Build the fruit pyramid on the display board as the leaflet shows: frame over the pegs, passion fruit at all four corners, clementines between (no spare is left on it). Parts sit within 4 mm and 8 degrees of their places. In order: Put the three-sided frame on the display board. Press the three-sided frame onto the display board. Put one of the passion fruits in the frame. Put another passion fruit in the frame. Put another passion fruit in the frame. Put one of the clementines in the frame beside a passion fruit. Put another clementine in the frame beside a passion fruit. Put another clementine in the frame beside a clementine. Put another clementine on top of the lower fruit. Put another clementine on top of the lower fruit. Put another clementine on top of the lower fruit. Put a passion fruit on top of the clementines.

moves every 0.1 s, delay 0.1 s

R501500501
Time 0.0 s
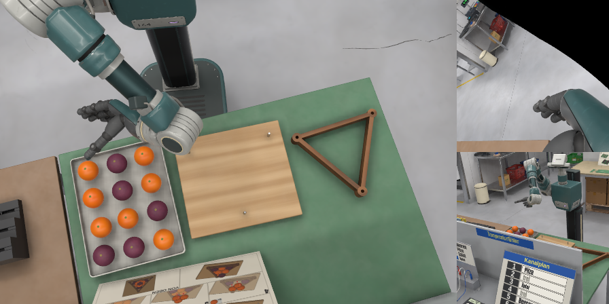C576 R423708308412527461471534590096t515488623i521606624m504606625r487607622l472604602e424646347

R501498501
R501493501e500494499
R501485502e500486499
R501479502e500480499
R500474502e500478500
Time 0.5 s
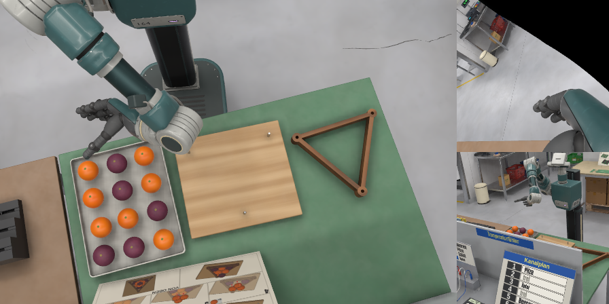C576 R423704308412527462471534590096t515488623i521606624m504606625r487607622l472604602e424641347

R500472501e499477501
R501475501e500478500
R501478501e501479499
R501479501e501479498
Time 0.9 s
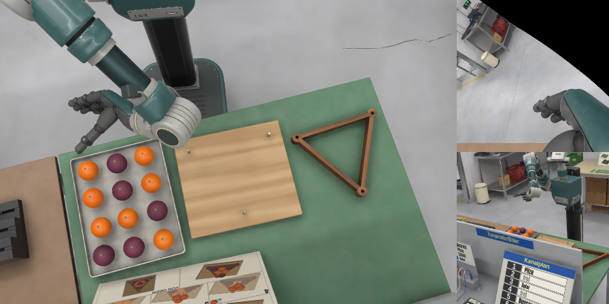C576 R423694308412528462471534590096t515488623i521606624m504606625r487607622l472604602e424631348

R501477501e500478499
R501477501e500478499
R501476502e500478499
R501477502e500478499
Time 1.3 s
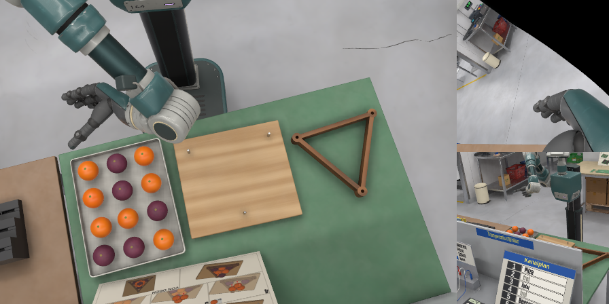C576 R423684308412528462471534590096t515488623i521606624m504606625r487607622l472604602e423622348

R501477501e501479499
R501479501e501480499
R501481501e501481498
R500485502e502482497
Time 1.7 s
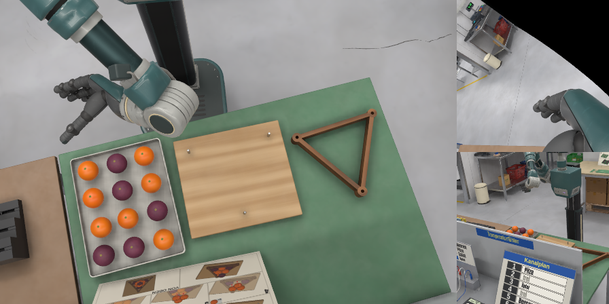C576 R423675308412528462472534590096t515488623i521606624m504606625r487607622l472604602e424613348

R500490502e502487497
R501496501
hold
hold
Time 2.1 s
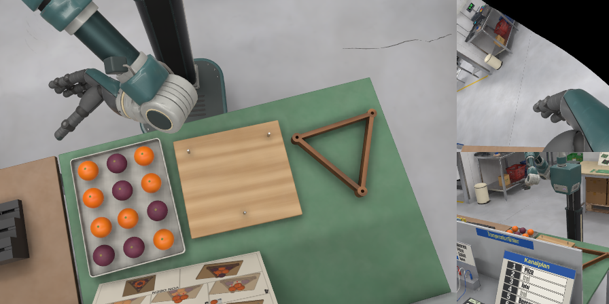C576 R423672308412527462471534590096t515488623i521606624m504606625r487607622l472604602e424610347

hold
hold
B499503501
B494511505
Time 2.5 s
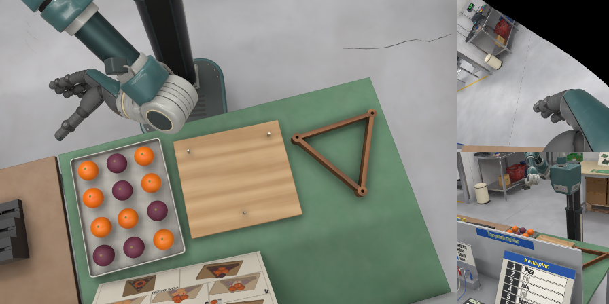C576 R423672308412528461471534590096t515488623i521606624m504606625r487607622l472604602e424610347

B487523510
B480535516
B475546520
B471553523
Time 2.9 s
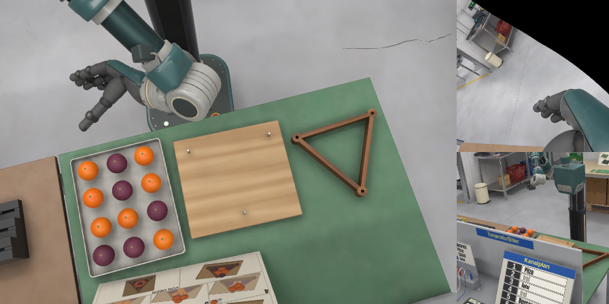C576 R440672315414527458468534588096t515488623i521606624m504606625r487607622l472604602e440609355

B469557525
B468558525
B469556525
R499500501 B471551523
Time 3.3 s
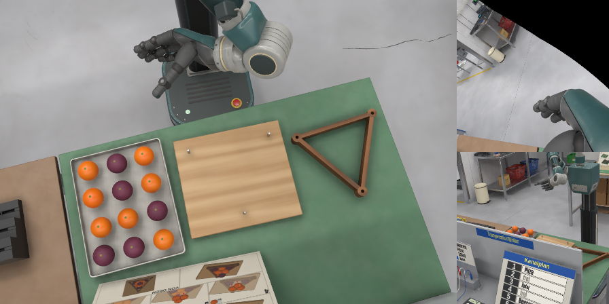C576 R473672333417527451461534586096t515488623i521606624m504606625r487607622l472604602e465609370

B475544520
B481535515
B487524510
B494511505
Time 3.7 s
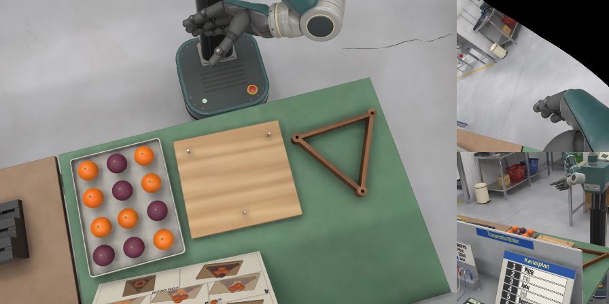C576 R489672342419527448457534584096t515488623i521606624m504606625r487607622l472604602e482610380

hold
hold
hold
hold
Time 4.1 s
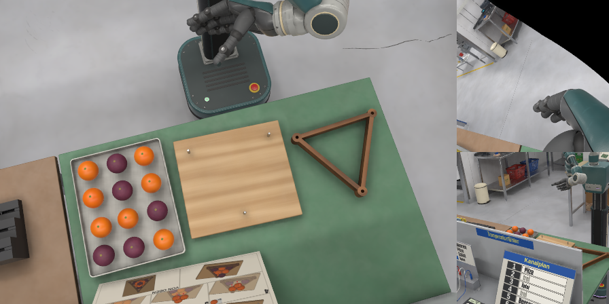C576 R487672341419528448458534584096t515488623i521606624m504606625r487607622l472604602e482610381

hold
hold
hold
hold
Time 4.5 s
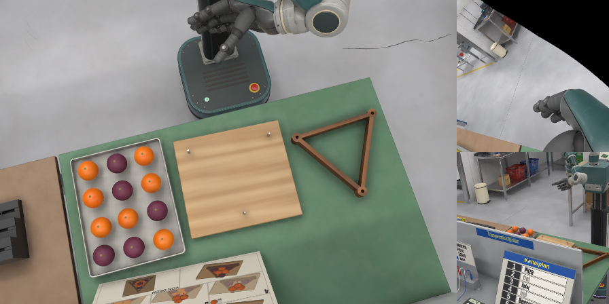C576 R488672342419527448457534584096t515488623i521606624m504606625r487607622l472604602e483609381

hold
R501501502
R502505502501499498500
R504512501502499496500
R506519501502498493500
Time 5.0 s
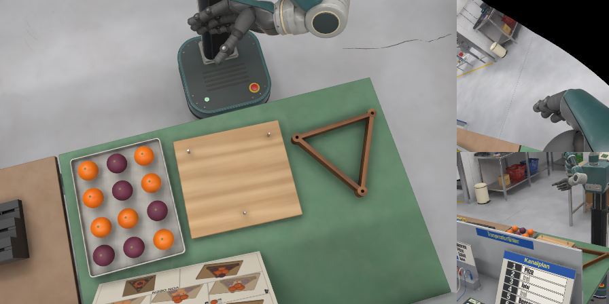C576 R489674342420529448457534584096t515488623i521606624m504606625r487607622l472604602e482610380

R509527502503497491500
R513534503505497488500
R516541505506497485500
R520546508507497482500e498514484
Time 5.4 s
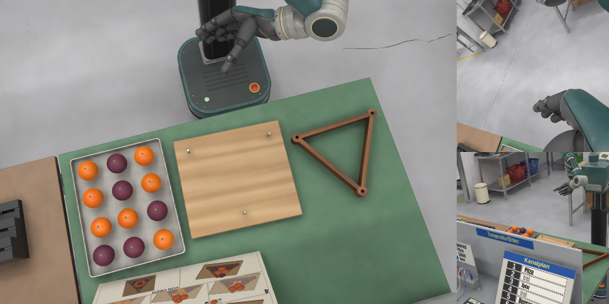C576 R493686342427543447460535584096t515488623i521606624m504606625r487607622l472604602e482614375

R524551513508498480500e498515483
R529554518509499477500e497518480
R533555523510500475500e494522478
R538554528511502473500e493525477
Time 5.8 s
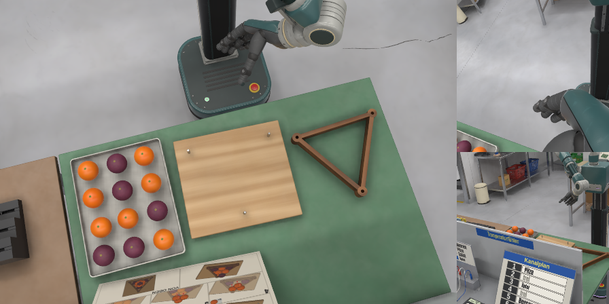C576 R504709348444568452468536588096t515488623i521606624m504606625r487607622l472604602e481621367

R544552533512504471500e493528476
R549548538513507470500e492530476
R553542543514510469500e491533476
R557533545515513468500e489535477
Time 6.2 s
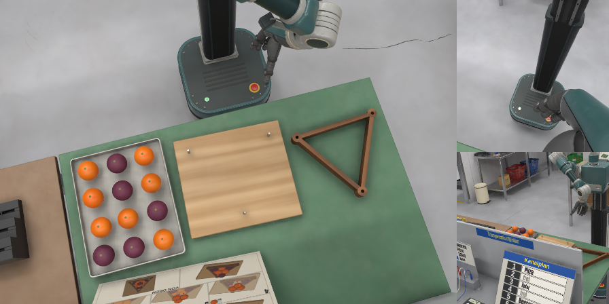C576 R523731362473591468489530595096t515488623i521606624m504606625r487607622l472604602e479633358

R559524545516515468500
R560514543517518468500
R561504539517522469500
R559495533518525471500
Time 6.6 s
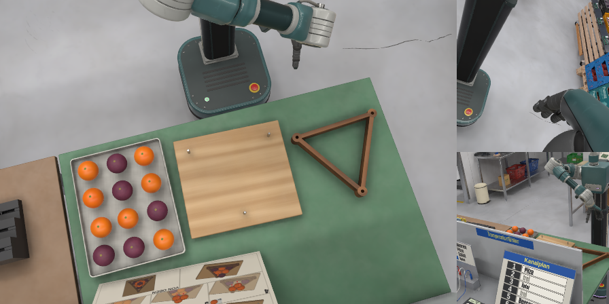C576 R549740380511599491520507598096t515488623i521606624m504606625r488607622l472604602e475648350

R557488524518527472500
R552482514519529474500
R546477504519530476500
R539476494519532479500
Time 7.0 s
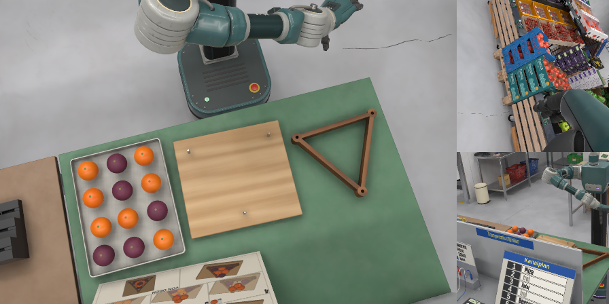C576 R573734389546589504552470580096t515488623i521606624m504606625r488607622l472604602e469665345

R532477484519533481500
R524480476519534484500
R516484469518534486500
R508488465517533489500
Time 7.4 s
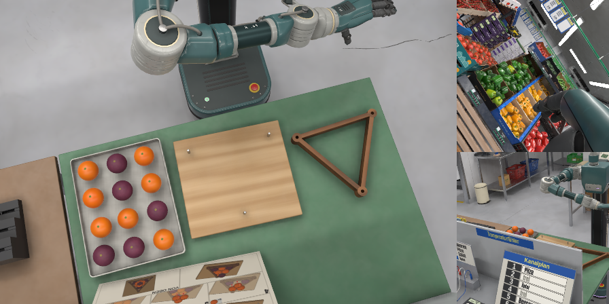C576 R585725381567575499569439539096t515488623i521606624m504606625r488607622l472604602e463683344

R501494462517532491500
R494499460516531493500
R488505462515530495500
R483508464514529497500
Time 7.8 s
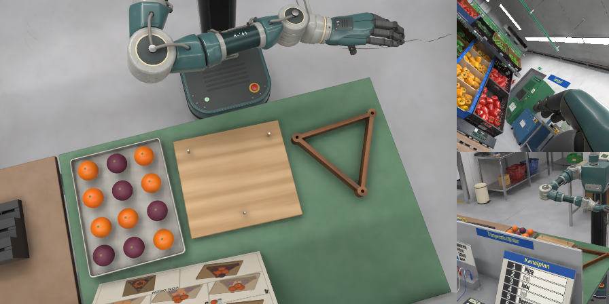C576 R585723364571568484568427491096t515488623i521606624m504606625r487607622l472604602e457697347

R481511468513527498500
R479513470512524499500e488527510
R478515475510521500500
R478515479509519501500
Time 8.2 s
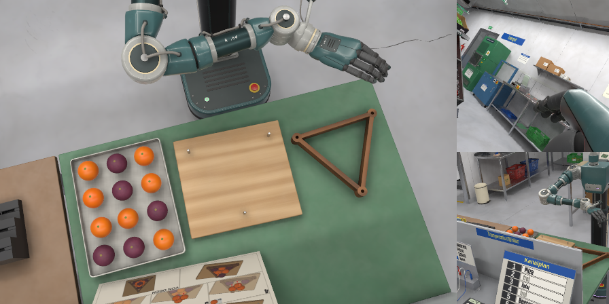C576 R576728351565571472556431455096t515488623i521606624m504606625r487607622l472604602e452707350

R480514484508517501500
R483512487507514501500
R485510491505511501500
R488507494503508501500
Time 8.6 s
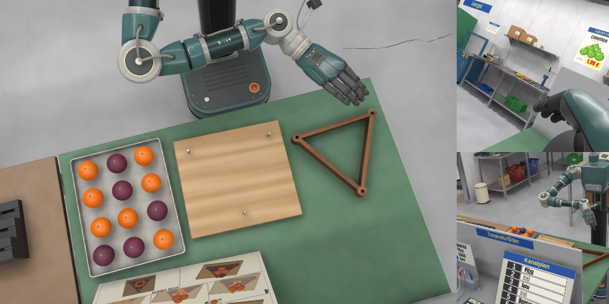C576 R567733344557575467545437436096t515488623i521606624m504606625r487607622l472604602e449712353

R493505497502505501500
R497502499501503501500
R500501500
hold
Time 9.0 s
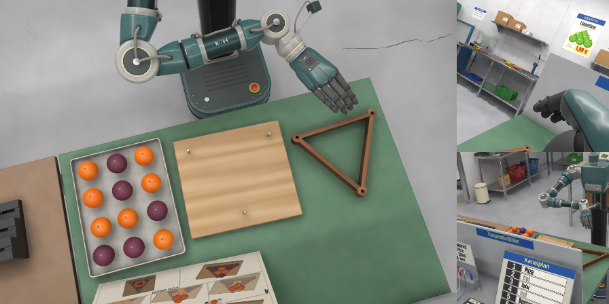C576 R564735342554576465541440431096t515488623i521606624m504606625r487607622l472604602e448713354

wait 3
R501499502
R501499503
hold
R501500502
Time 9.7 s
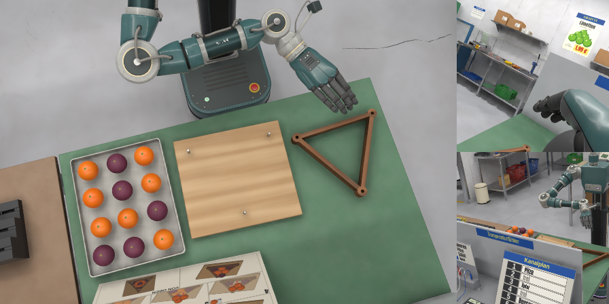C576 R564735342554576465541440432096t515488623i521606624m504606625r487607622l472604602e449714354

hold
hold
R504505499501502502500t500505501i500495501m500494500r500494500l500496502
R507509496501505504500t500511501i500489501m500489500r500489500l500492504
R508511495502507506500t500511501i500487501m500488500r500488500l500493504
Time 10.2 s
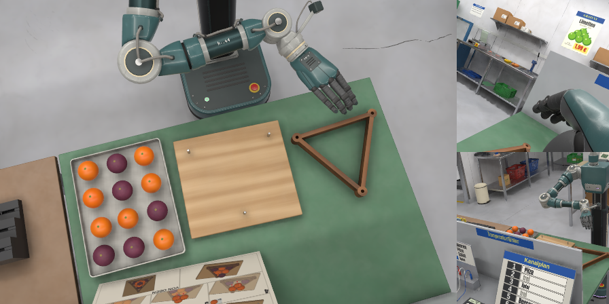C576 R565737341551578464540441430091t515494624i521599626m504600625r488600622l472600605e451714354

R508511496502507507500t500512500i500488500m500488500r500488500l500495502
R507509497502508507500t500512500i500489500m500488500r500488500l501494503
R506509497502508507500t500512500i500489500m500488500r500488500l501492503
R506508497502508507500t500512500i500489500m500488500r500488500l500488502
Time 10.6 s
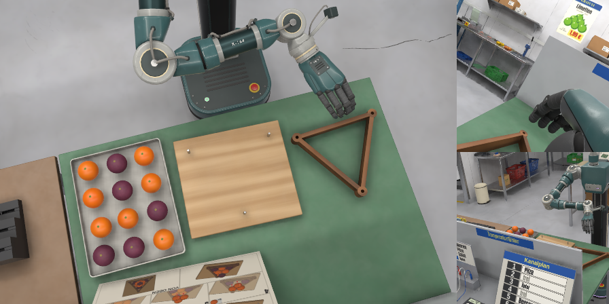C576 R568741339539584462538448424060t515509624i521583626m504584625r488584622l473592608e460715354

R507508497502508507500t500511500i500488500m500488500r500488500l500486501
R507508497502508507500t500510500i500489500m500489500r500489500l500489500
R506508497502508507500t500508500i500494500m500495500r500495500l500490500
R505509497502507507500t500502500i500497500m500497500r500497500l500496500
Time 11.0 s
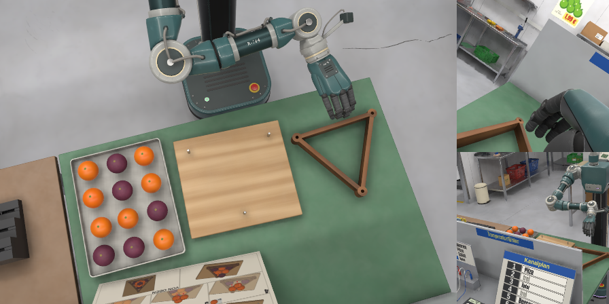C576 R570745337527588461533454418034t515522625i521570626m504571625r488571622l473575609e468716355

R505509498501507507500l500497500
R506511498501507507500t500503499i500497499m500497499
R506513498502507506500t500502500i500500499m500499500
R505515497t500503500i500499500e513501504
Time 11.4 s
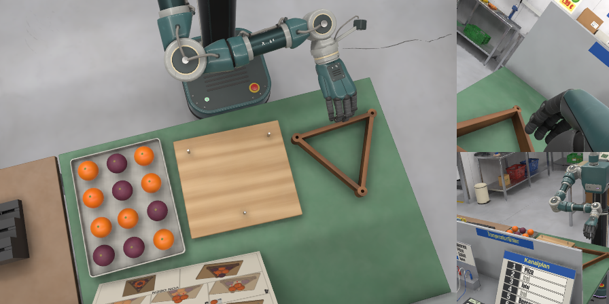C576 R571750336515591461529459414029t515524624i521568625m504569625r488570622l472572609e476717357

R504517496t500500501i500501500
R503518497
R502519499500500500500i500501500
R501518500
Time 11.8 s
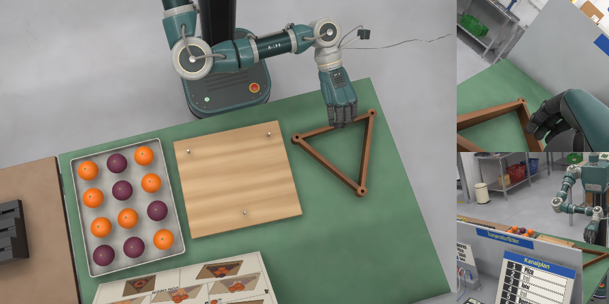C576 R572757334513591462528459413030t515524625i521569625m504569625r488570622l472572609e478719359

R501516501t500500499
R501510501
hold
hold
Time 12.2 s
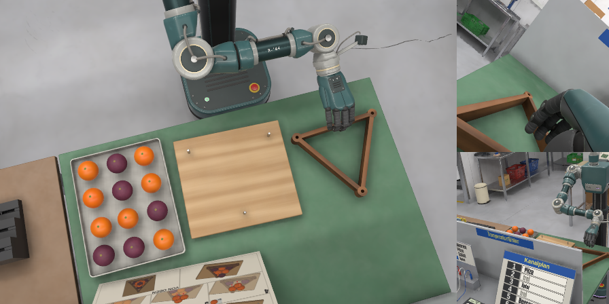C576 R573762334513591462528459413030t515524624i521569625m504569625r488570622l472572609e478721360

hold
hold
hold
R499499500
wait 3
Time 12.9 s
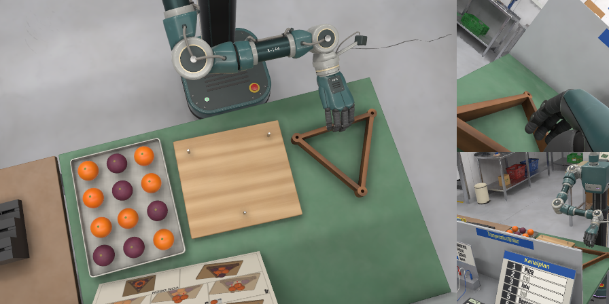C576 R572762334513591462529459413030t515524624i521569625m504569625r488570622l472572609e477721360

R500506501r500498500l500497500
R499513500t500505499i500498499m500498499e500502502
R499519500t500501500i500499500m500498500l500498500e500504503
R499518500t500503500m500499500
R500516501t501508499i500496500m500498500
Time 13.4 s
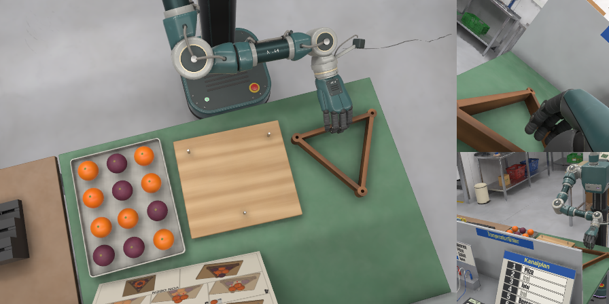C576 R572768334513591462529460413027t515526624i521568625m504568625r488568622l472570610e477723361

R500512501t500500501i500499500m500499500
R500507501t500502500i500499500m500499500
Rt499496501i500502501m500501501
Rm500501500
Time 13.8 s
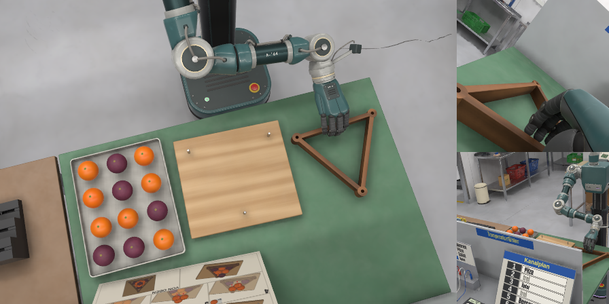C576 R572772334513591462529460413024t515528624i521567626m504567626r488568622l472570610e477724362

Rt500501500i500498500m500497500r500497500l500497500
Rt500505500i500494500m500494500r500495500l500495500
Ri500494500r500495500l500494500
Rt500504500i500494500m500495500r500495500l500494500
Rt500504500i500494500m500494500r500495500l500494500
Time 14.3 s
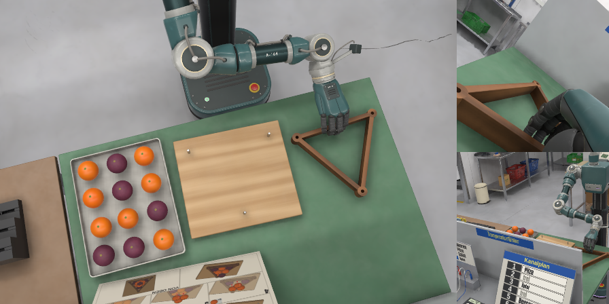C576 R572772334513591462529460413015t515532624i521562626m504562626r488563622l472564610e477724362

Rt500504500i500494500m500494500r500494500l500494500
Rt500501499i500498499m500499499r500499500l500494500
Rt500508497i500496498m500499498r500498499
Rt501515495i500494497m500498498r500497499
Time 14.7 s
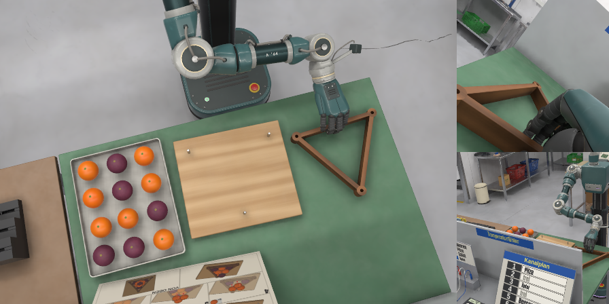C576 R572772334513591462529460413011t515532625i521558626m504559626r487560622l472556610e477724362

Rt501518494i499491497m500496498
hold
Rm500495498r501496499
hold
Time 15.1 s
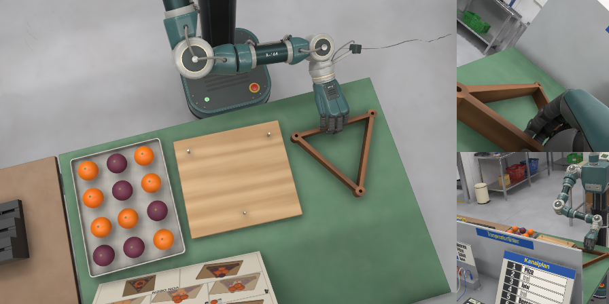C576 R572772334513592462529460413009t515535624i521558626m504559625r487559622l472555610e477724362

hold
R500492501
R499482501
R496468501e496487490
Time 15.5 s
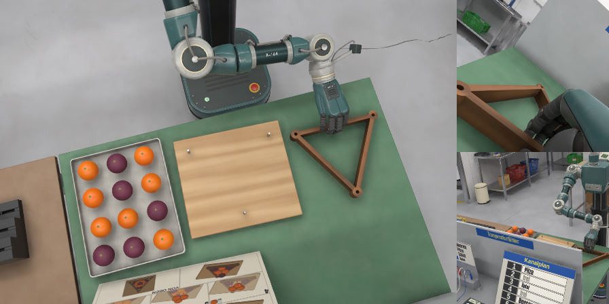C576 R572770334513592462529460413009t516535624i520559626m504558625r488558622l472555610e477723361

R489460500t501515495i500489496r500497499e491483486
R473461496499500500500e475484484
R456472493e459488486
R445483491498501500500e448491490
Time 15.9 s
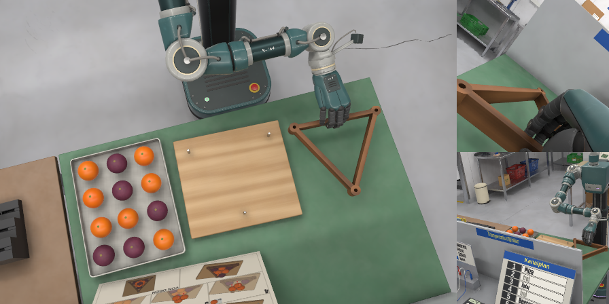C576 R565756332513591461528459413009t516535624i521559626m504558625r488558622l472555610e467717355

R442490491498502500500e444493495
R442495491498502500500e442493499
R442498491498501500500e441491503
R442500491497501500500t499515495m501497499e441490508
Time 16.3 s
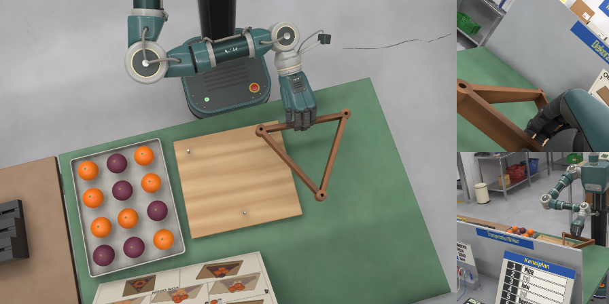C576 R541752328513590459527457414008t516535624i521559626m504558625r488557622l472555610e443714355

R443501490497502499500e441489512
R443502490497502499500e443488516
R443504491498502500500e444486520
R447507492e449486522
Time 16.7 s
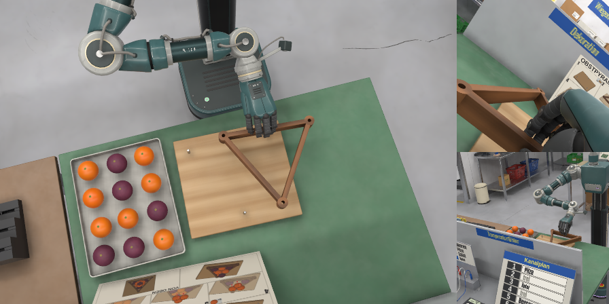C576 R517752324513589456525454415009t516535624i521559626m504558625r488557622l472555610e420709361

R454509492499501500500e457486522
R468512495
R481512497
R493509500
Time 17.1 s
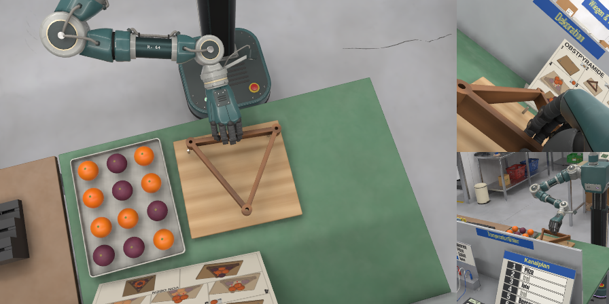C576 R500757321512589455524454415009t516535624i521559626m504558625r488557622l472555610e407706368

hold
hold
hold
hold
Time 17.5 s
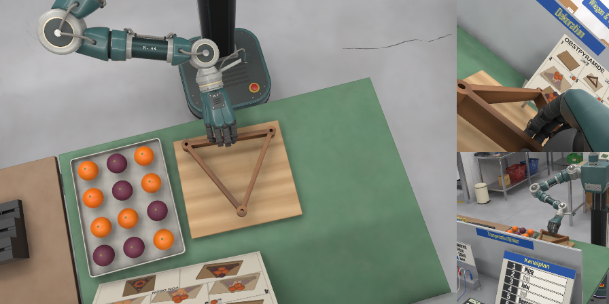C576 R499758321512589455524454415009t516535624i521559626m504558625r488557622l472555610e407706369

hold
R501500501499498500500
R500501501499497500500
R500502501499497500500
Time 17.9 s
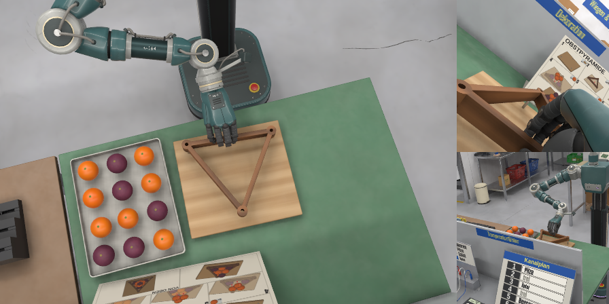C576 R499759321513588455526453415009t516535624i521559626m504558625r488558622l472555610e406706369

R500503501500497500500
R501504501
R501505501
R501505501t498515495r500496498
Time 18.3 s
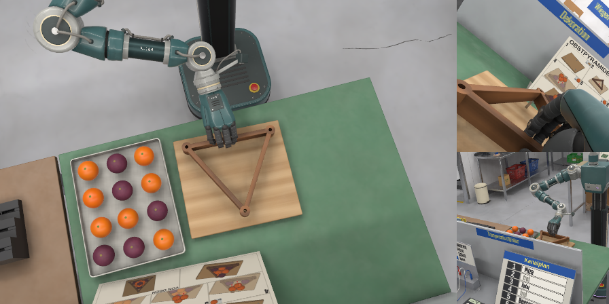C576 R498761321514589456528454416009t516535624i521559626m504558625r488558622l472555610e406706370

R501505501
R501504501
R501505501500500500500
R500505500501500500500
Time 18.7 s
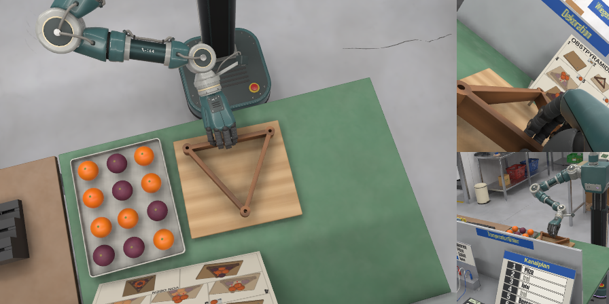C576 R499763321514589456528454416009t516535624i521559626m504558625r487557622l472555610e406707370

R500505500501500501500
R501505501
R501505501500500500500
R501505501
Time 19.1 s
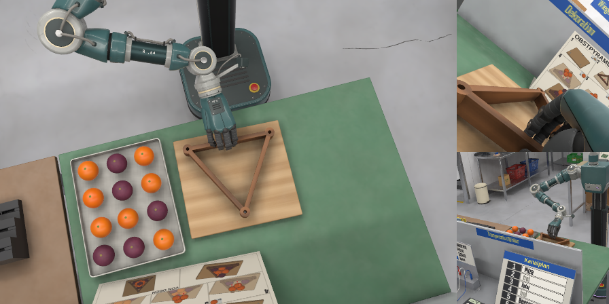C576 R499765321514590458528455415009t516535624i521559626m504558625r487557622l472555610e407708370

R500504501
R500503501
hold
hold
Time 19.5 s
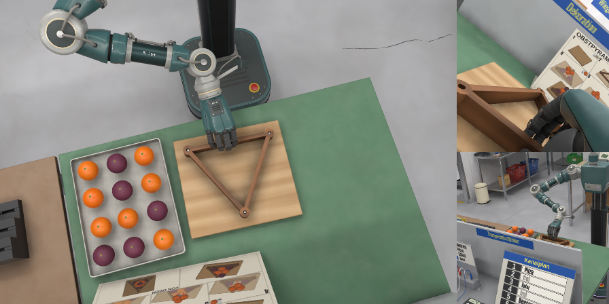C576 R498767321514590458528455415011t516534624i521560626m504559626r487558622l472555610e407708370

Rt498511496i500492497m500498499r501498499
Rt499504499i500497499m500499500r500499500
Rt500499500i500501500m500501500r500501500l500501500
Rt500499500i500501500m500501500r500501500l500502500
Rt500498500i500502500m500502500r500502500l500503500
R501500501t500498500i500502500m500503500r500503500l500503500
Rt500495500i500506500m500507500r500507500l500507500
Rt499489500i500511500m500511500r500510499l500512500
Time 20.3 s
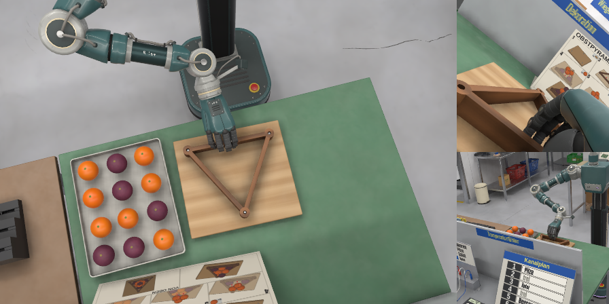C576 R498767321514589458528455415018t516530624i521563626m504563626r487562622l472560610e407708370

Rt499485500i500514500m500515500r500515500l500515500
Rt500483500i500516500m500516500r500518500l501517500
Rt500481500i500516499m500517499r500518500l500518500
Rt500474500i500517500m500517500r500517500l501517498
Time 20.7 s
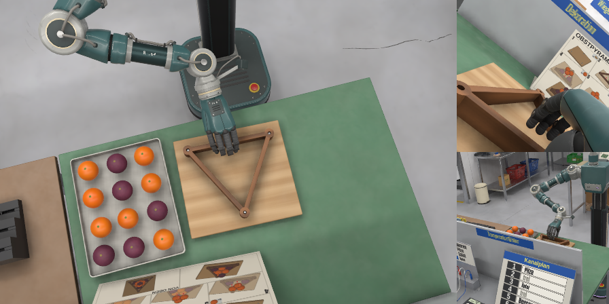C576 R499766320514589457528455415051t515517624i521583626m504583625r487583622l472582610e407708370

R500501502501500501500t500467498i500516500m500517500r500516500l501514496
Rt501465495i500516499m500517500r500514500l500513495
Rt501463490i500511498m500512499r500513500l499512494
R499508506t502465489l499508496
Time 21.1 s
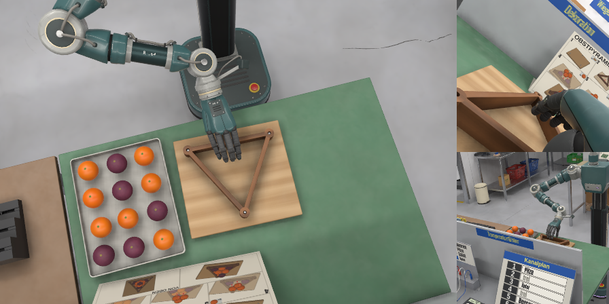C576 R499765319514589457528455415085t515504626i522604625m504604625r487603622l472600604e407707370

Rt503466488m500502500
Rt501469488
Rt501470488
Rt501491496
